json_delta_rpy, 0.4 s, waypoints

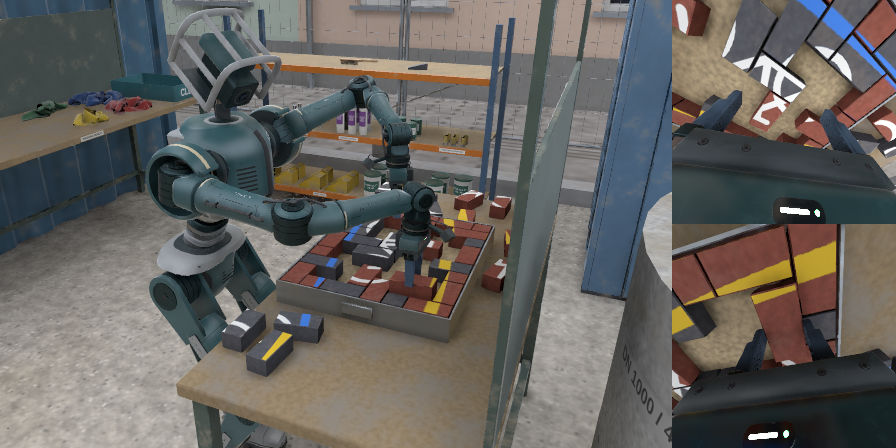R 569 -34 107, 0 -1 -100, 0 -100 1, 52. L 433 229 170, 0 0 -100, -38 92 0, 110. Base. Camera 907 -1246 811, -37 83 -41, 91 41 0

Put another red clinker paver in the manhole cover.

{"right": {"position": {"x": 0.0, "y": -0.2, "z": -22.0}, "grip": 0.37}, "left": {"position": {"x": -0.3, "y": 0.0, "z": 0.2}}}
